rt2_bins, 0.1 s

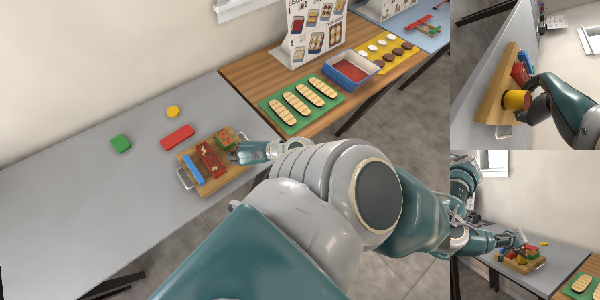R 275 -301 84, 61 -20 -76, 40 91 8, 44, tips 15 16 124, 24 75 126, 6 75 125, -10 43 55, -22 42 51. Base. Camera 95 -50 687, 33 -33 -88, -70 -71 0

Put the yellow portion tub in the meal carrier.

0 128 128 126 128 128 128 178 128 128 128 128 128 128 128 128 128 128 128 128 128 128 128 128 128 128
